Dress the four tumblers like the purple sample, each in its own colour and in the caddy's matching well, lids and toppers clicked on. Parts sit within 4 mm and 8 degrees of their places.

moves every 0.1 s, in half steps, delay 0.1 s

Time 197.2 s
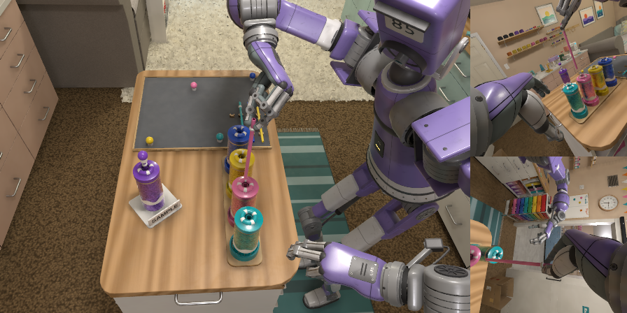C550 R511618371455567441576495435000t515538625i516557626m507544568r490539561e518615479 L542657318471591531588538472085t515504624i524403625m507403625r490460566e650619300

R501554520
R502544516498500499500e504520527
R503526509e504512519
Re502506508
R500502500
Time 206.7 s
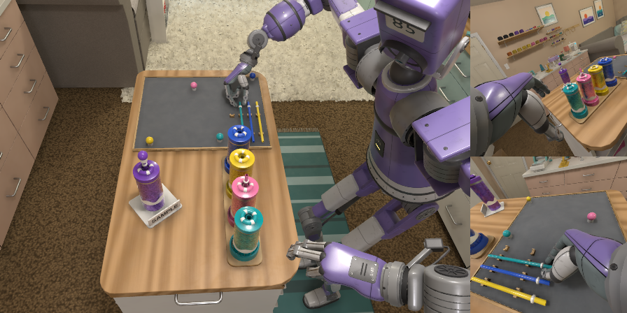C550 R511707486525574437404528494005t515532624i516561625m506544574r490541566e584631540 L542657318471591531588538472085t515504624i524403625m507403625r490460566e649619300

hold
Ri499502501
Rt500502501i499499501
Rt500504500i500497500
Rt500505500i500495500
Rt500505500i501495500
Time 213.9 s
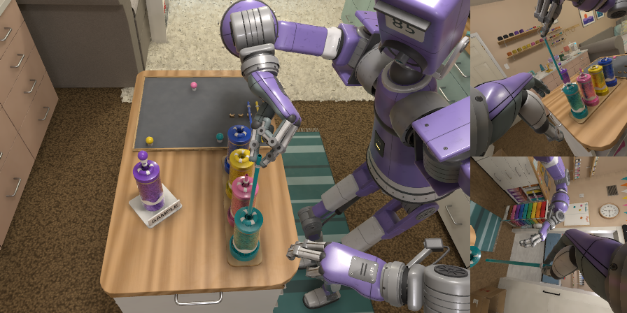C550 R513616348462567436583495445000t515537625i516556626m506544568r489540560e515619453 L542657319471591531588538472085t515504624i524403625m507403625r490460566e649619300

R502544518
R500552522498500499500
R502542518e495526528
R501526510
hold
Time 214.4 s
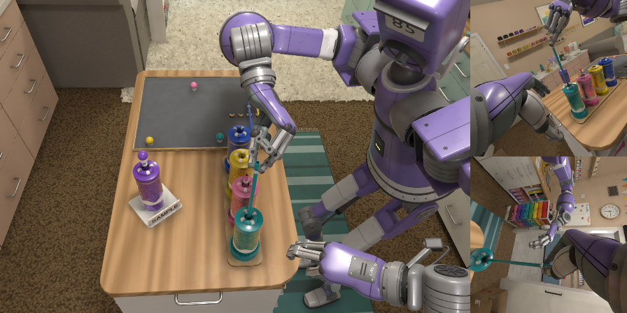C550 R513626352462567436583494445000t515537625i516556626m506544568r489540560e514626460 L542657319471591531588538472085t515504624i524403625m507403625r490460566e650619300

hold
R500500500
hold
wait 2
R500504500
R501508503
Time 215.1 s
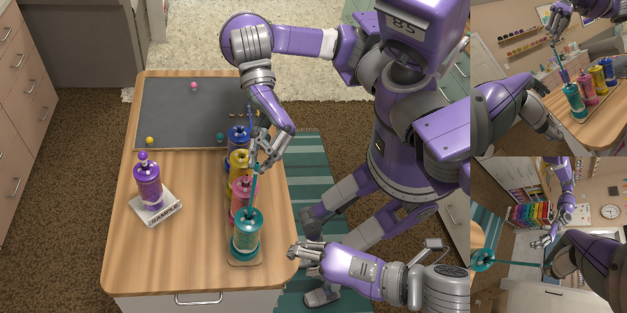C550 R513626352462567436583494445000t515537625i516556626m506544568r489540560e514626460 L542657319471591531588538472085t515504624i524403625m507403625r490460566e649619300

R501510503
R500512500
R500518500
R500528500
R500550500
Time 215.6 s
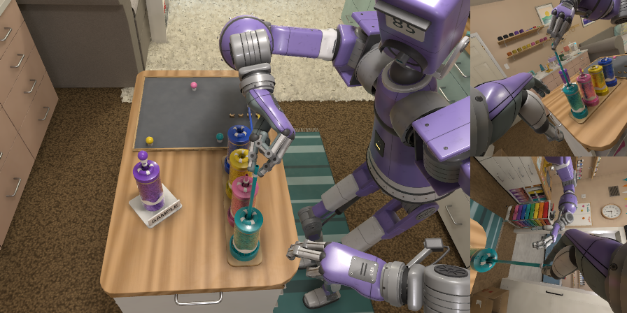C550 R513630353462567436583494445000t515537625i516556626m506544568r489540560e514629461 L542657319471591531588538472085t515504624i524403625m507403625r490460566e649619300

R500574500e498540513
R500596500e500550517
R498604499e503558517
R500600500e505558513
R500588500e505550511
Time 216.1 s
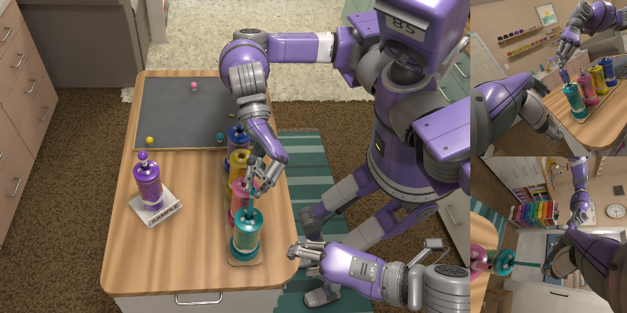C550 R513652353462567436583494445000t515537625i516556626m506544568r489540560e514642465 L542657319471591531588538472085t515504624i524403625m507403625r490460566e650619300

R500564500e504536508
R500538500e505522503
R500516500e502508501
hold
hold
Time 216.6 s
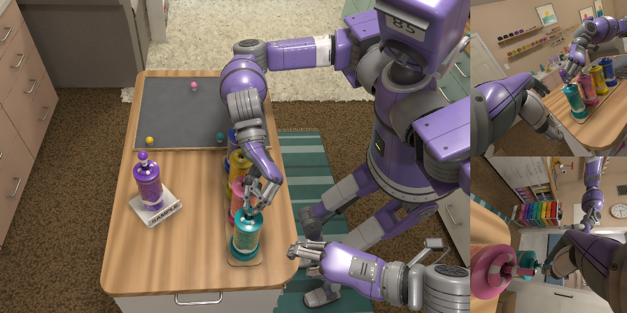C550 R513665352462567436583494445000t515537625i516556626m506544568r489540560e515648466 L542658319471591531589537472085t515504624i524403625m507403625r490460566e649619300

hold
Rt501504499i501496499
Rt500501500i500499500
Rt500499500i500501500
Rt500499500i500501500
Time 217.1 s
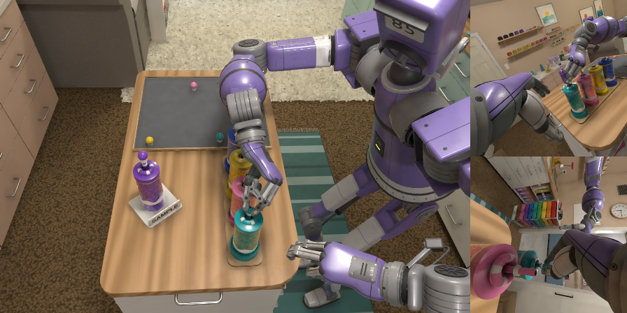C550 R513664353462567436583494445000t515536625i516556626m506544568r489540560e515648466 L542657319471591531588538472085t515504624i524403625m507403625r490460566e650619300

Rt500498500i500502500
Rt500497500i499503500
Rt500495500i499506500m500500501r500500501
Rt500497499i499504499m500500502r500500503
Rm500500502r501500505
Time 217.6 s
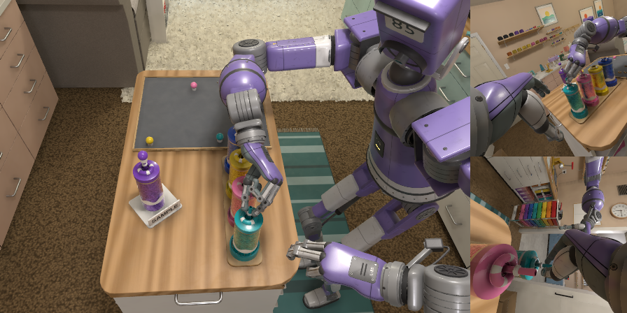C550 R513664353462567436583494445006t515532625i516561626m506544568r489540560e515648466 L542657319471591531588538472085t515504624i524403625m507403625r490460566e650619300

Rm500500502
R500496500t500501500m500500502r500500503
R500472500m500500502
R501448503499502497500m500500502
R496452517499508490500
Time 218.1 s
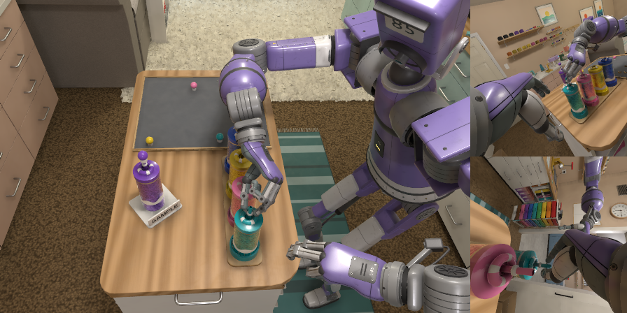C550 R513661353462567436583494445007t515532624i515562625m507544572r490540566e514645466 L542657319471591531588538472085t515504624i524403625m507403625r490460566e649619300

R491468535498516482500m500500502
R486486549496522478500
R485494555497526476500m500499501e509498562
R485498555498526474500e512498561
R485500555496526473500e515500561
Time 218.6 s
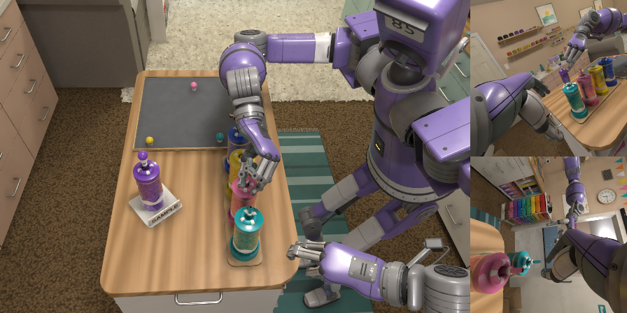C550 R510655365464573442568477430006t515532624i515562625m507544574r490540566e516644479 L542657319471591531588538472085t515504624i524403625m507403625r490460566e650619300

R485502555497528472500
R486502556497528472500
R486502556496526473500
R485504558496526473500
R487504559498526474500
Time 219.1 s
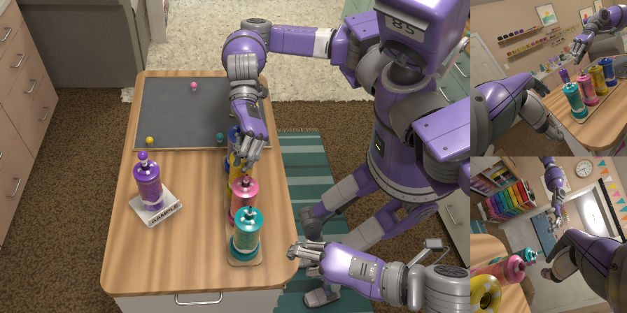C550 R506655378469579447543462418006t515532624i515562625m507543574r490540566e522645495 L542657319471591531588538472085t515504624i524403625m507403625r490460566e649619300

R489504560496526473500
R489504560496526473500
R489506560496526473500
R490504561498526474500e538488555
R490506561498526474500e541486554
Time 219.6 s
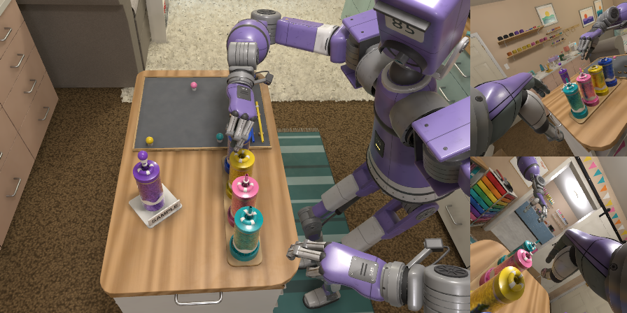C550 R504657394477584451512453413006t515532624i515562625m507543574r490540566e531644509 L542657319471591531588538472085t515504624i524403625m507403625r490460566e650619300

R492506562496528473500
R493508560496526473500
R492508565497526472500
R495510564497526472500
R497512565496528473500
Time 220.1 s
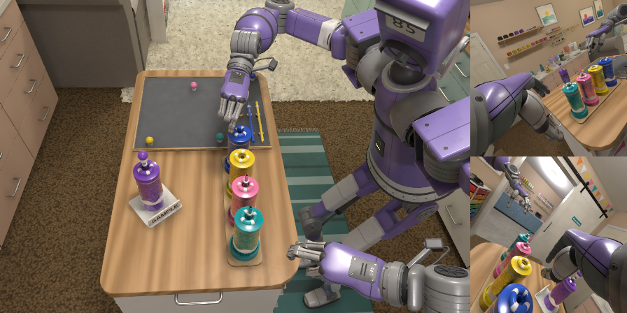C550 R502659411486587453479451415006t515532624i515562625m507543574r490540566e543641522 L542657319471591531588538472085t515504624i524403625m507403625r490460566e649619300

R498514564498526474500
R500516565498526474500
R500518565498526474500
R503520567496526473500
R505522568497526472500
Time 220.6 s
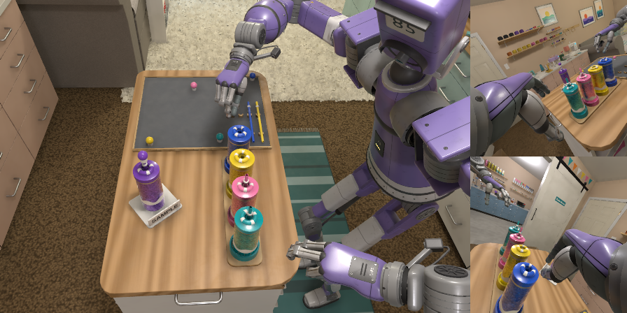C550 R502663430497588453445459427006t515532624i515562625m507543574r490540566e558637532 L542657319471591531588538472085t515504624i524403625m507403625r490460566e649619300

R505524568497526472500
R506526569496528473500
R509530569498526474500
R511532566498526474500
R512536568497526472500
